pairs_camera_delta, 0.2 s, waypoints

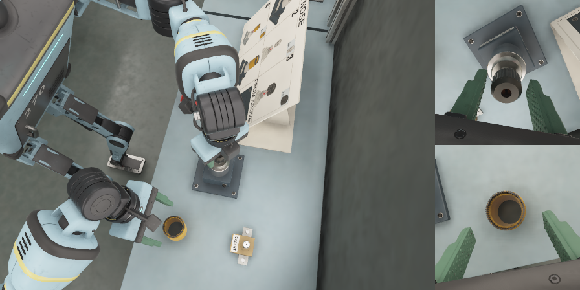R -126 173 709, 41 43 80, -24 90 -36, 80. L 5 23 721, 0 39 92, 79 -56 24, 47. Camera 810, 0 -38 -92

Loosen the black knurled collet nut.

R: position x=+0 y=+0 z=+0 | L: rotation rx=+0.0 ry=+2.9 rz=+6.9
